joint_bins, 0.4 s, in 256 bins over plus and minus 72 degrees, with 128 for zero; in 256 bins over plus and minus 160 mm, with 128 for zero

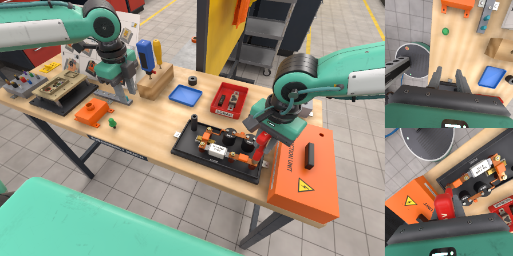R joints 121 23 -119 119 -71 64 111, 454 -61 130, -1 0 -100, 46 89 -1, 21. L joints 123 68 -119 119 102 -86 -47, 482 355 170, -1 0 -100, 100 -7 0, 34. Torso joints 656. Base. Camera 128 26 542, 60 21 -77, 32 -95 0

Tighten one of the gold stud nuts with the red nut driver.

121 130 136 128 123 136 40 0 128 128 128 128 128 128 128 79 129 128 128 128
